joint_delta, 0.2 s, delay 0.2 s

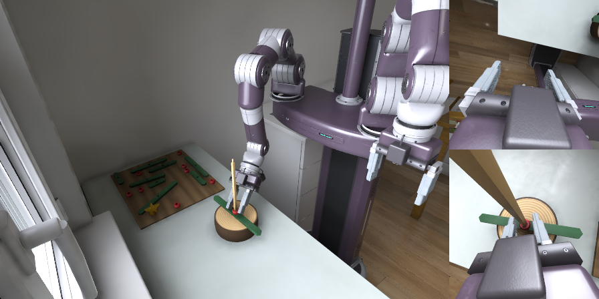R joints -22 47 45 102 1 -60 0, 433 -42 862, 67 26 -70, 36 -93 0, 35. L joints 35 -1 15 125 0 40 -35, 282 347 1120, 0 0 -100, 0 -100 0, 94. Torso joints 800. Base. Camera 842 544 1529, -47 -71 -52, -81 58 -6

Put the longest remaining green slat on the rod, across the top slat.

R498464530550501456501500 B500500500
